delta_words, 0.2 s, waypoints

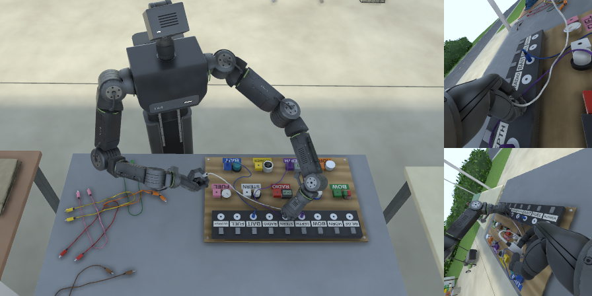R -28 1227 809, 69 11 71, 54 57 -62, 3, tips 14 28 90, 15 48 91, 6 38 53, -8 36 47, -18 35 43. L 292 1385 727, -5 100 6, 77 0 64, 0, tips 8 -32 103, 17 -39 103, 5 -38 53, -8 -36 47, -18 -35 43. Base. Camera 1436, 2 79 61, 100 -3 0

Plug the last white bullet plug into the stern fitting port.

R down 1 near 2 tipnear 1 close 3t500505498i501493496m500500500r500499500l501499500 L left 1 down 4 near 4 tipnear 1t506487496i499508496r500501500l501501500 B500500500
